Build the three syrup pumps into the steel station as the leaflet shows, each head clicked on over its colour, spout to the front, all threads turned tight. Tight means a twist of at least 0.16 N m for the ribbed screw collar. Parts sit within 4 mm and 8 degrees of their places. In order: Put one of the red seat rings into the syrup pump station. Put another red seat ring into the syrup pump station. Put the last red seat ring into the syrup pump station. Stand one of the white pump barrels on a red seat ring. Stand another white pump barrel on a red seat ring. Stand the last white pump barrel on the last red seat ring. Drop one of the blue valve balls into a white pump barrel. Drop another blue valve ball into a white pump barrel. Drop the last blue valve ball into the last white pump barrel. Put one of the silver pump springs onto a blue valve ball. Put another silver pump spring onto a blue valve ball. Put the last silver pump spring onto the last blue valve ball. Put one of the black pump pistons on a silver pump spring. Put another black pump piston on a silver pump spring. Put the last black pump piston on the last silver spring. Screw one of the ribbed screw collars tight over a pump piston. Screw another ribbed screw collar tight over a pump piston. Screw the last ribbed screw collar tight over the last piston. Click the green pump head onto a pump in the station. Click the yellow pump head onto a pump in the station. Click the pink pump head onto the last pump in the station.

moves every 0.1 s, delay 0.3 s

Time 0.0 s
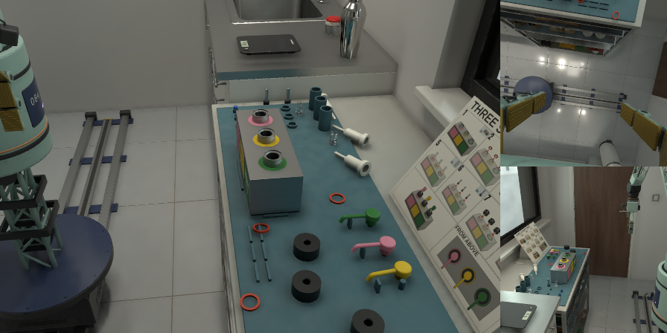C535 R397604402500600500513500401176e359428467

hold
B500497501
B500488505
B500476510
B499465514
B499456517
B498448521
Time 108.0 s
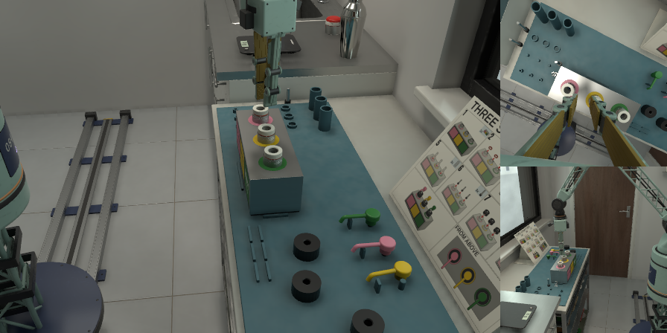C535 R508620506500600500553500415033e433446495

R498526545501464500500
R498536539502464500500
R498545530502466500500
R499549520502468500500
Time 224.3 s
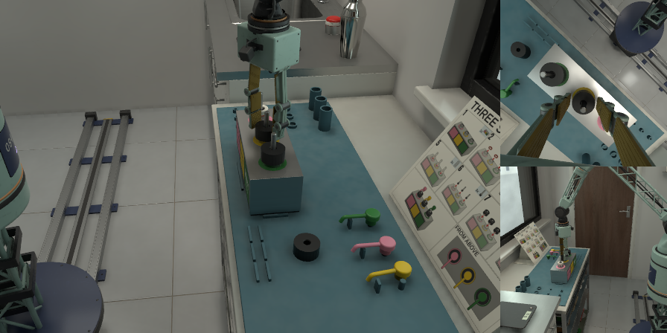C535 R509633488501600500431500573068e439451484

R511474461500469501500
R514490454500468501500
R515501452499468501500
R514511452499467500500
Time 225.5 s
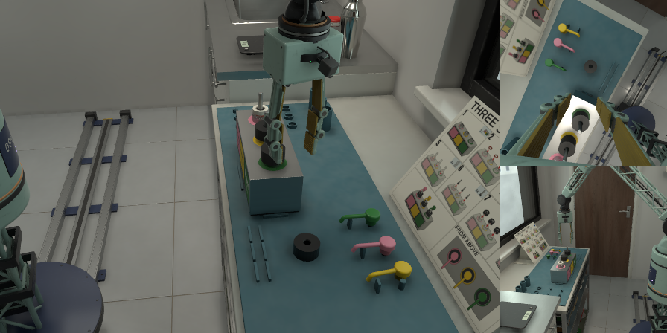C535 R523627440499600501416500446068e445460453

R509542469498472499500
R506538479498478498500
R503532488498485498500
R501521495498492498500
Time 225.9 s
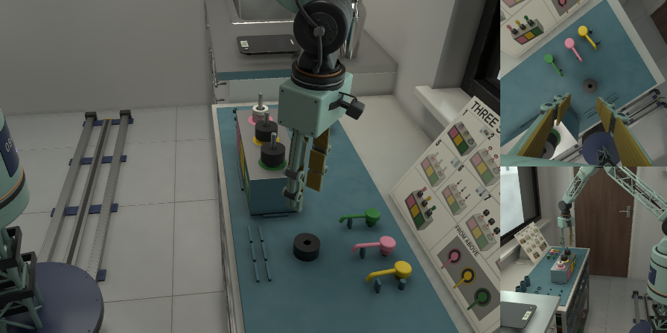C535 R528643424499600502450501413068e453474443

R501512499
hold
R500501501
R501501501500500500500
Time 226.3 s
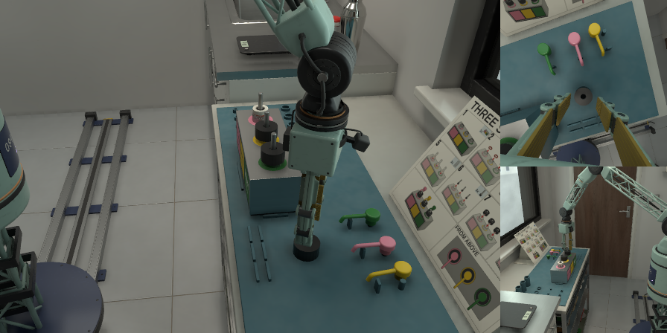C535 R529655419499600500468500405068e457480440

hold
hold
R500511501
R501521501
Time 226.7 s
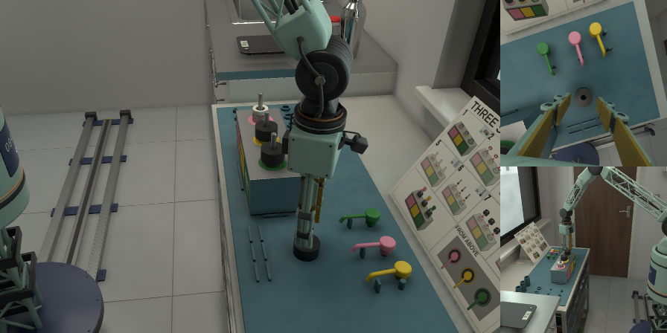C535 R529656420500600500468500405068e457480440

R501525501
R501519500
R500513500
R500509500
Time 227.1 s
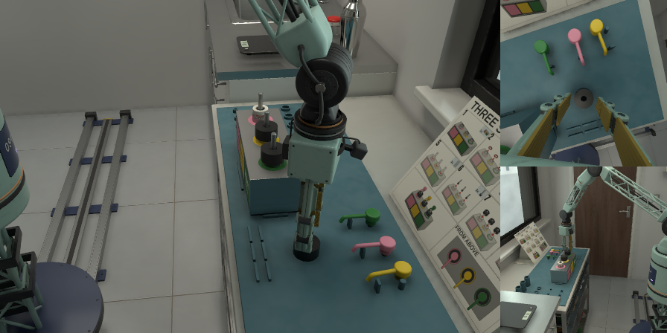C535 R530662420499600500468500405068e460485440

R499504500
hold
hold
R500499500500500500460
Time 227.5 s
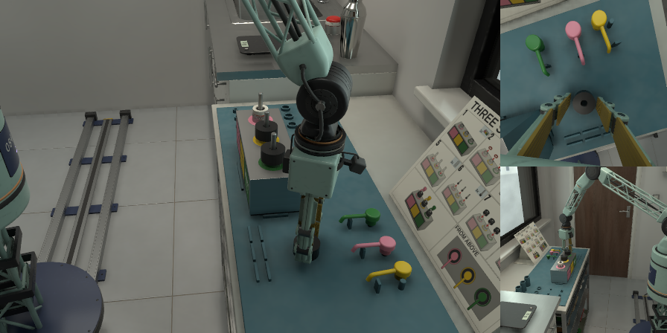C535 R530667420500600500468500405068e461488439

R500500500500500500460
R500500500500500500460
R500500500500500500460
R500500501500500500490
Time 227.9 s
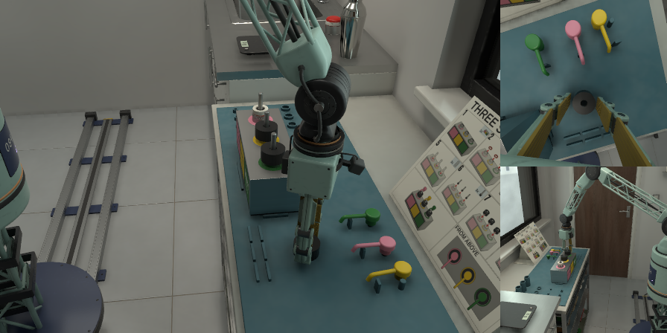C535 R530667420500600500468500405068e461488439

R500500500500500500490
R500500500500500500490
hold
hold
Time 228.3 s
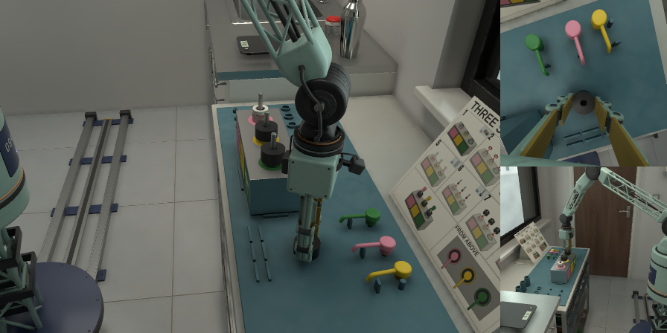C535 R530667420500600500468500405054e461488439

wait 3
R501485501500494500500
R502470504500488500500
R503459512500478500500
R506460521500470501500
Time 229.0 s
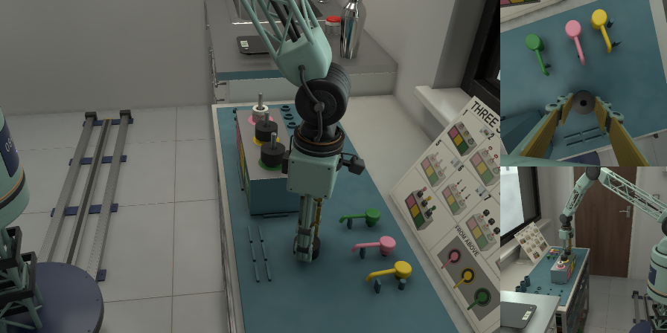C535 R530665420500600500472500404054e460487440

R507462527500467501500
R506465531500466501500
R505470533500465501500
R504473533501465501500
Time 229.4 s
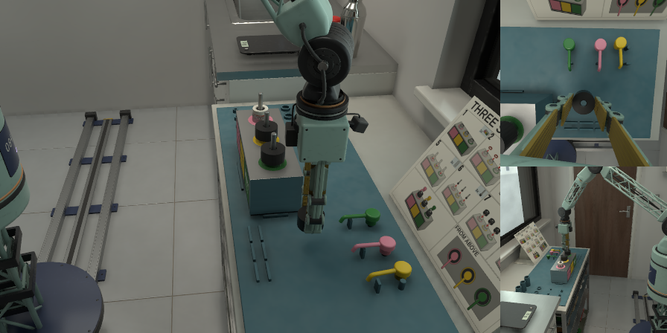C535 R532648428501600499512499401054e455475447

R501476533501466501500
R500478534501466501500
R498479534501466501500
R497480534501466501500
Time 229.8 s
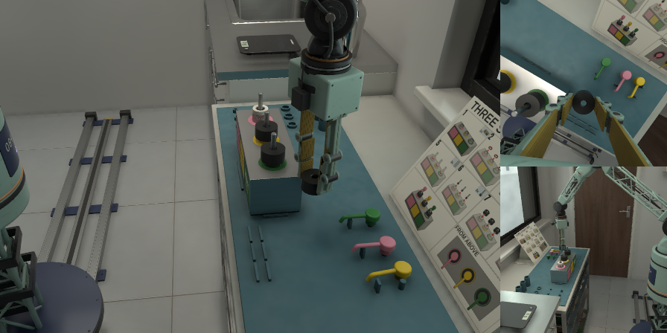C535 R533636442501600499561499421054e451467457

R495482534501466501500
R495483535501466501500
R493484534501466501500
R491484534501466501500
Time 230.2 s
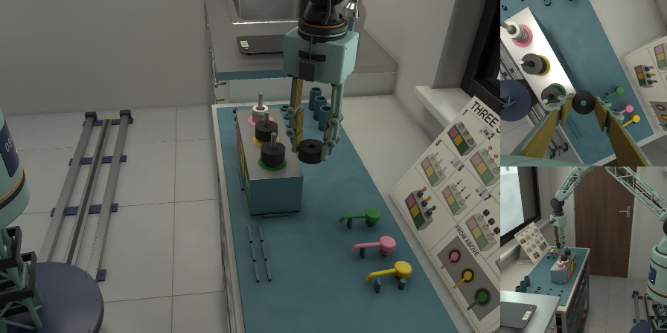C535 R532627457501600499593499462054e447460466

R490485535501466501500
R489486535500466501500
R487488536500466501500
R485488536501466501500
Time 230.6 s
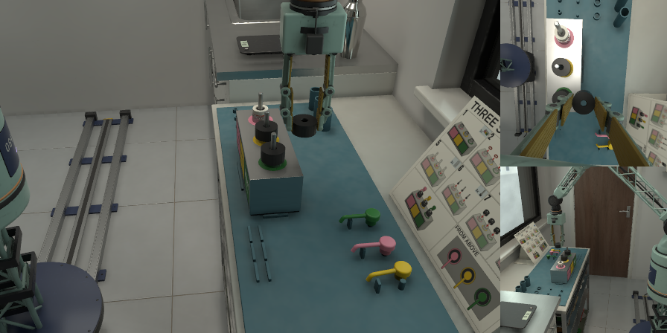C535 R528620473501600499599499514054e442454475

R483490537501465501500
R482491537501466501500
R480492538501466501500
R478495538501466501500
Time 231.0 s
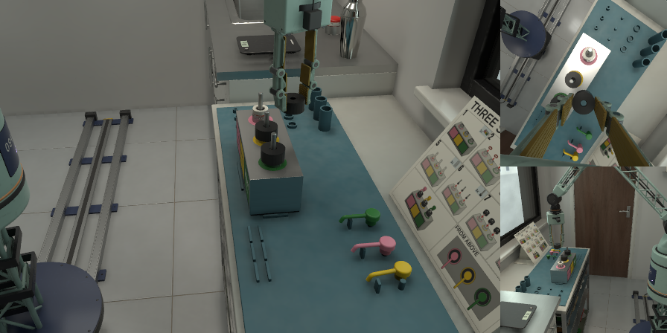C535 R522615488501600499578500562054e436448485

R474500538501466502500
R474505536501468502500
R480513527501475501500
R487517516501483501500
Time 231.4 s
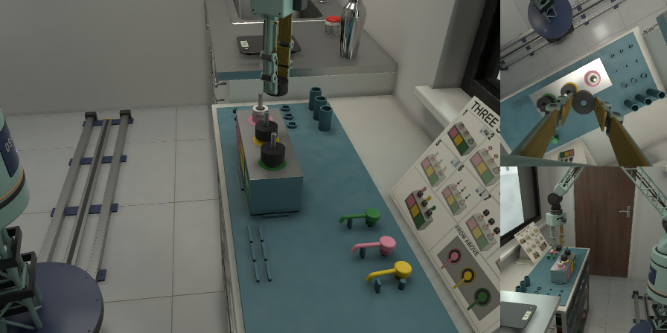C535 R512613505501600499536501593054e430443494

R495515506502491501500
R499509501
hold
hold
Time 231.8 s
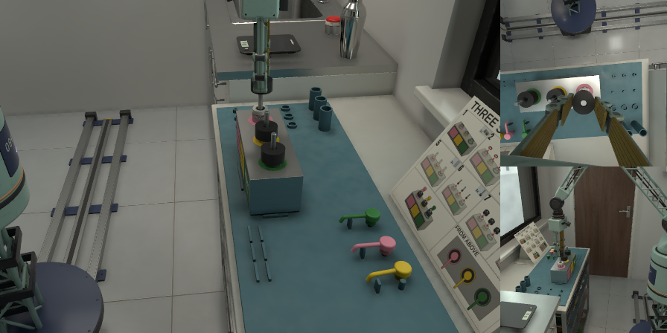C535 R506619513500600499509501600054e430444499

hold
hold
hold
R499511501
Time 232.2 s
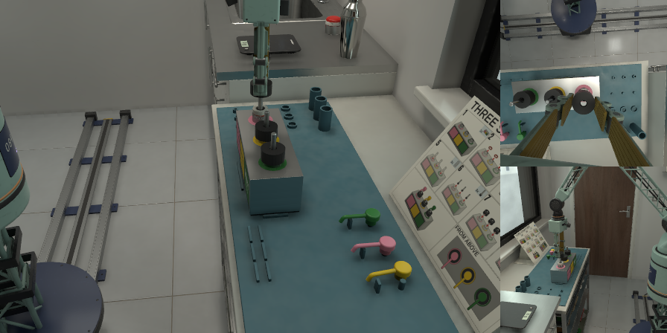C535 R506620513500600500509500600054e431445499

R499521501
R500525501
R500521500
R500519500
R500517500
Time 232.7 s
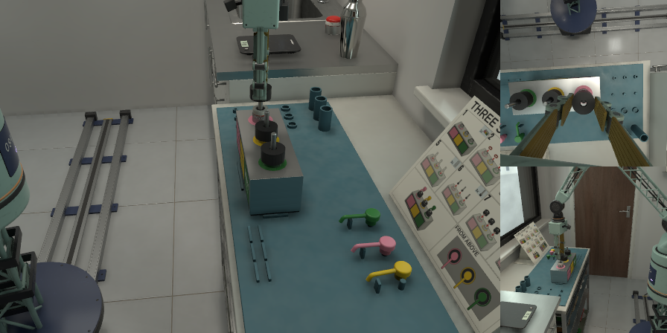C535 R506626513499600500509500600054e435449500

R500511500
R500508500
R500504500
hold
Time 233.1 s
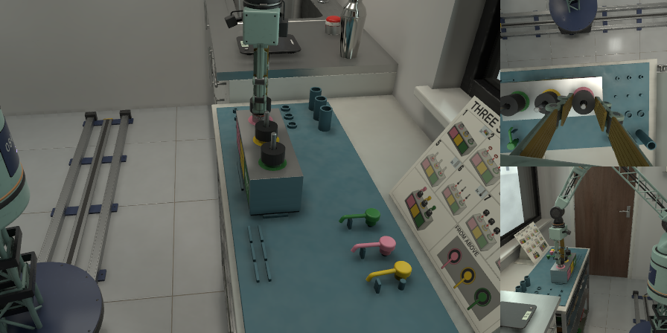C535 R506634513500600500509500600054e439453500

hold
R500502500500517500500
R500502500500534500500
R500502500500540500500
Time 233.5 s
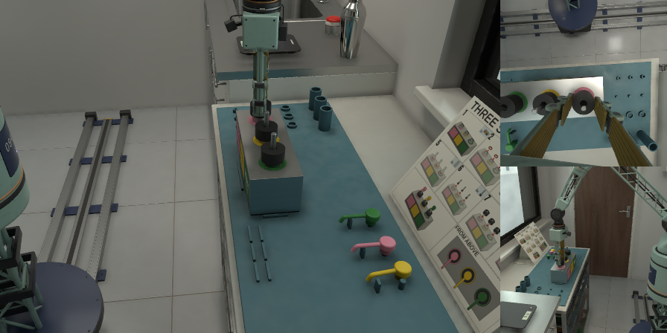C535 R506635513500600500509500600054e439453500

R500502500500540500500
R500502500500540500500
R500502500500540500500
R500502500501540501500
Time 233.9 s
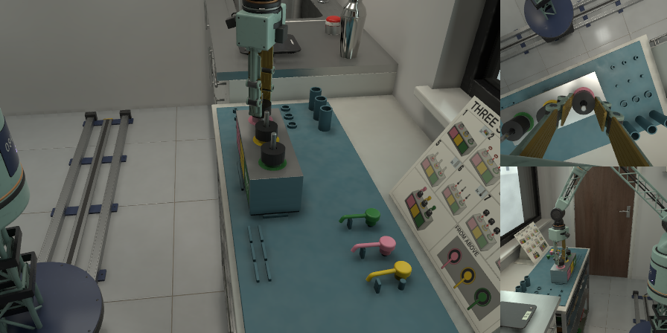C535 R506635513500600500553499585054e439453500

R500502500501540501500
R499502500500541500500
R499502500499541500500
R499502500500540500500
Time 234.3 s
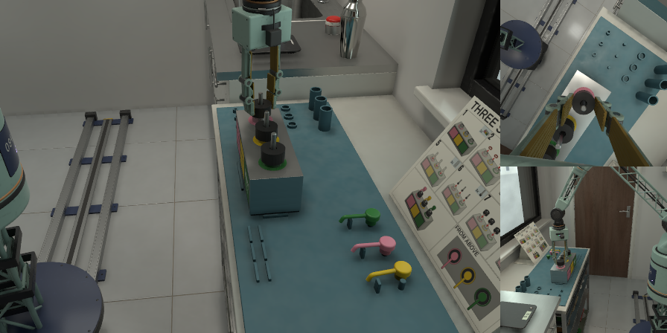C535 R506635513500600501592500539054e440453500

R499502500501540500500
R499502500501540501500
R499502499500540501500
R499502499500540501500
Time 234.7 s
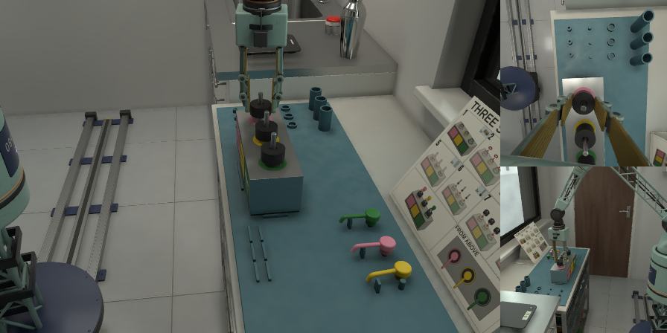C535 R506635514501600501598500479054e439453500

R499502500500541501500
R498502500500540501500
R498502500501540501500
R498502500501541501500
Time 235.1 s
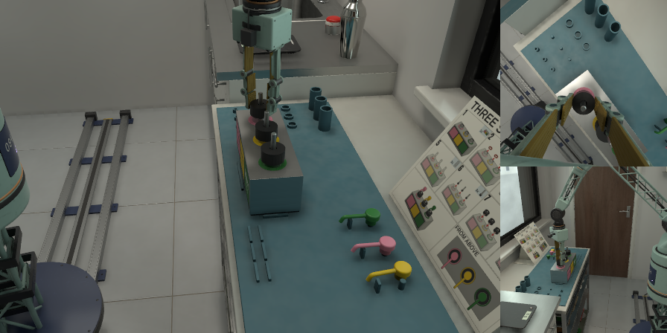C535 R506635513501600500568500427054e439453500

R498502500500540501500
R498502500501540501500
R498502500501540501500
R498502500501541501500
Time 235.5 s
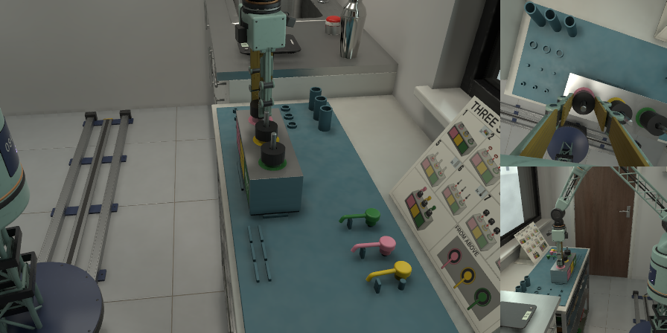C535 R506635513501600500513500401054e439453501

R498502501501541501500
R498502501501540501500
R499502501501540501500
R499502501501540501500
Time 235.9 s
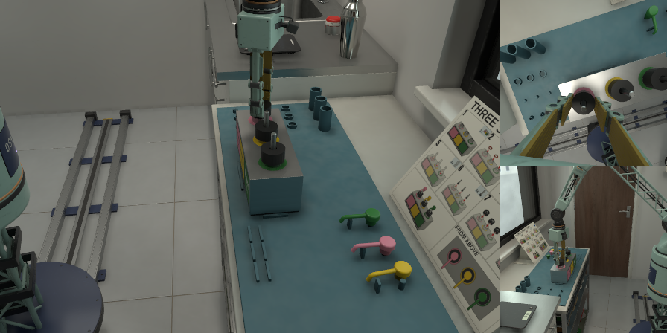C535 R506635513501600500454500411054e439453501

R499502501501540500500
R499502501501541500500
R499502501501540500500
R499502501501540500500
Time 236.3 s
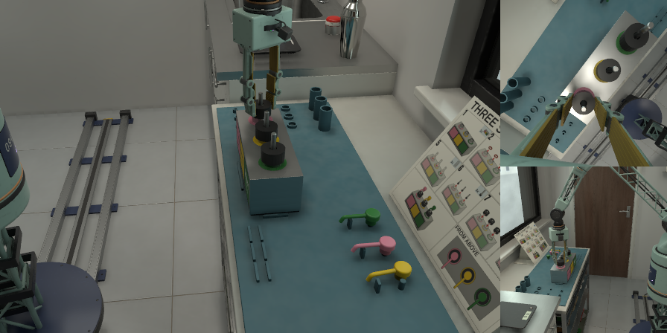C535 R506635513500600500412500453054e440454501

R499502501501540500500
R499502501501541500500
R499502501501541500500
R499502501500540500500
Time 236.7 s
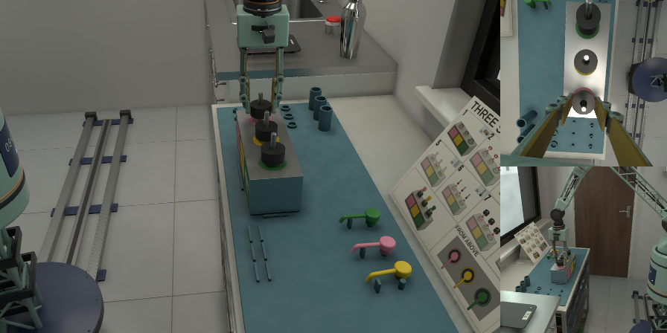C535 R506635513500600500401500512054e440454500

R499502501500540500500
R500502501501541500500
R500502501501534500500
R500502501500518500500
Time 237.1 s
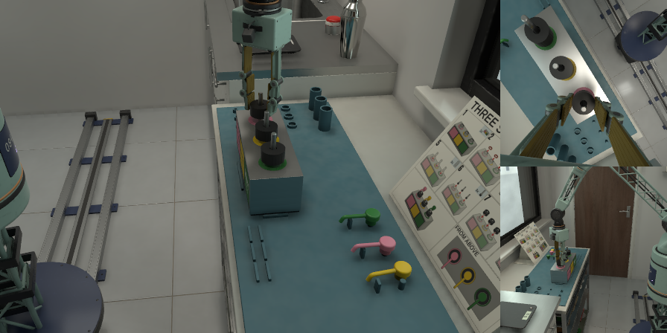C535 R506635513500600500426500567054e440454500

hold
hold
R500500500
hold
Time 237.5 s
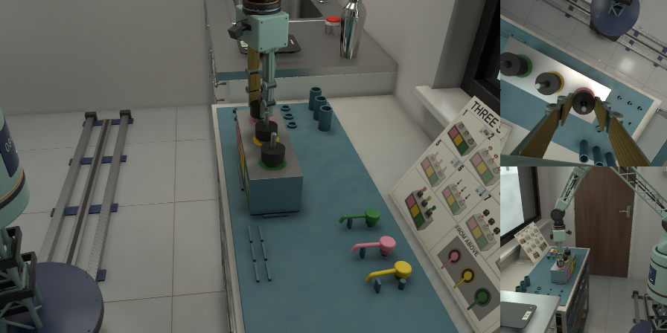C535 R506635513500600500457500590054e440454500

hold
hold
R500500500500500500511
hold
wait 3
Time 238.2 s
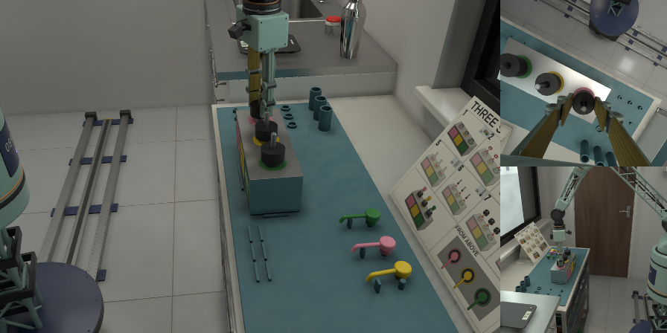C535 R506635513500600500457500590054e440453500

R500500500500490500500
R500501501500475500500
R500502501500466500500
R500501500500462500500
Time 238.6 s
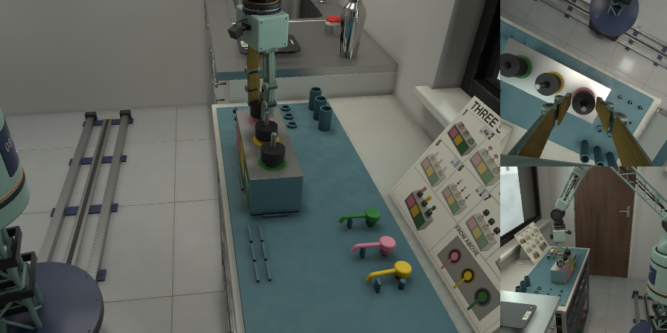C535 R506635513500600500455500589065e440453500

R500500500500461500500
R500500500500460500500
R500501500500460500500
R500500500500460500500
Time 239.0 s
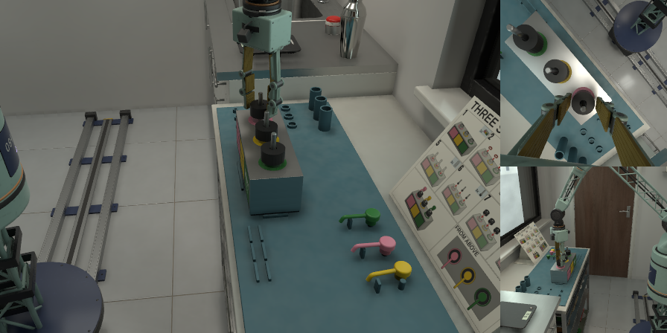C535 R506636513500600500416500555065e440454500

R500499500500460500500
R500500500500460500500
R500500500500460500500
R500500500500460500500
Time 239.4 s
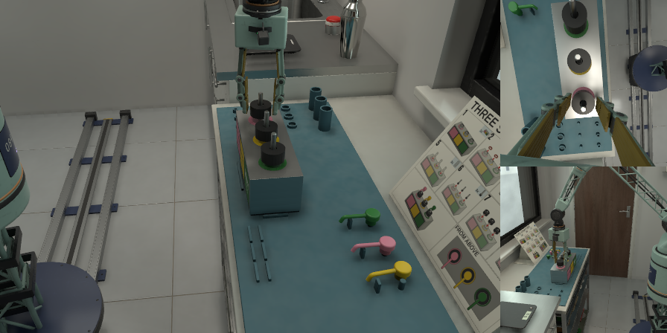C535 R506636513500600500400500496065e440454500

R500500500500460500500
R500500500500461500500
R500500500500461500500
R500500500500460500500
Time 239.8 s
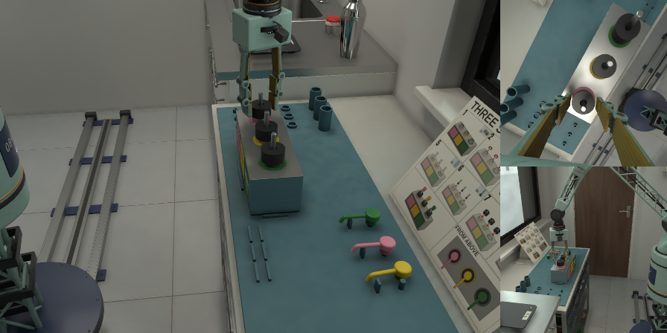C535 R506636513500600500421500439065e440454500

R500500500500460499500
R500500500500460499500
R500500500500460500500
R500500500500460500500
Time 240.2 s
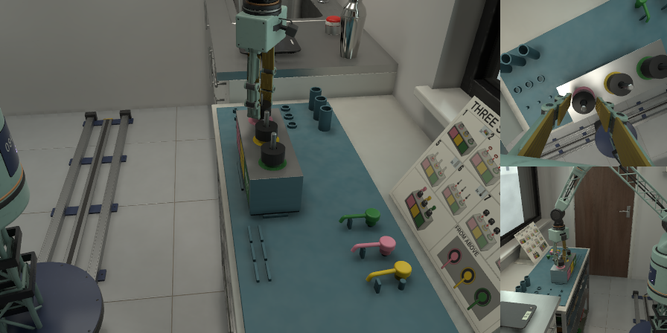C535 R506636513500600500470500405065e440454500

R500500500500461500500
R500500500500461500500
R500501500500460500500
R500500500500460500500
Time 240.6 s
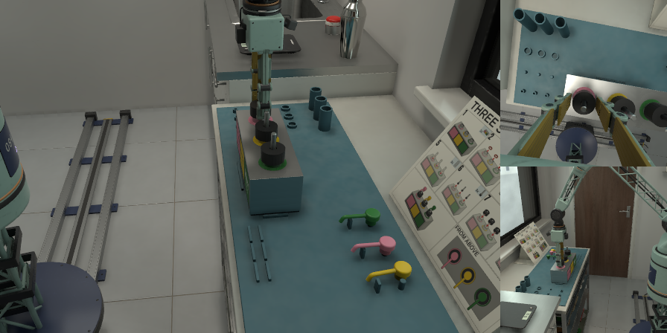C535 R506636513500600501531501405065e440454500

R500499500500460500500
R500500500500460500500
R500501500500460499500
R500500500500460499500
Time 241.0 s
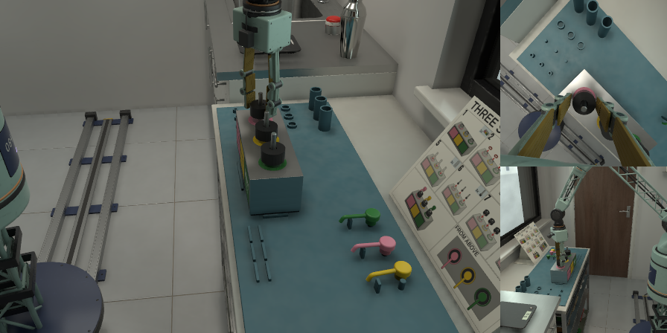C535 R506636513500600501580501440065e440454500

R500500500500460500500
R500500500500460500500
R500500500500460500484
R500500500500471500500
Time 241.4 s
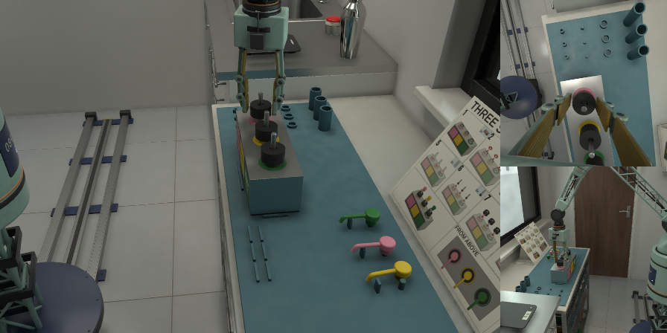C535 R506636514500600501600500497065e440454500

R500500500500488500500
R500500500500498500500
hold
R500500499500511500500
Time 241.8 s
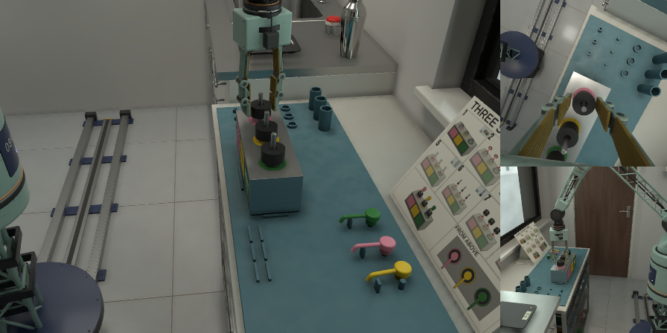C535 R506636514500600501589500545056e440454500

R500500499500528500493
R500500499500538500504
R499500500500541500500
R499500500500541500500
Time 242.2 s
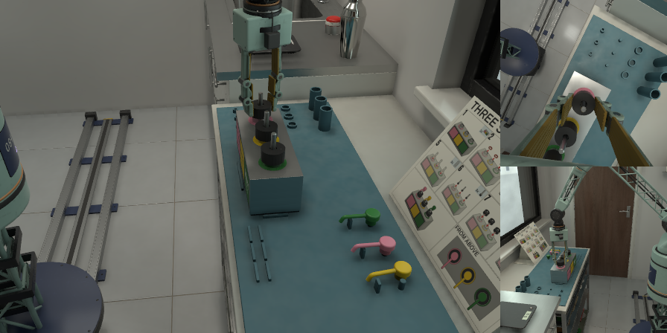C535 R506636514500600501594500534054e440454500

R499500499500541500500
R499500499500541500500
R499500499500541501500
R499500499500541501500
